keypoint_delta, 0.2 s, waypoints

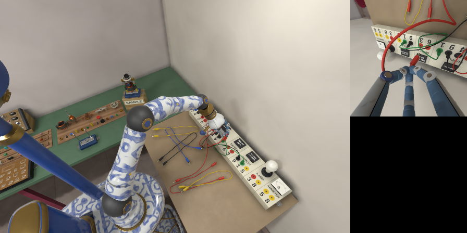R 190 804 532, 52 83 -20, 1 23 97, 0, tips 0 -5 147, 6 5 149, -6 5 148. Base. Camera 1052, -8 76 64, 99 10 0

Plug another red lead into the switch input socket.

R549527522484505488482510496t500511494i485490490m514490490
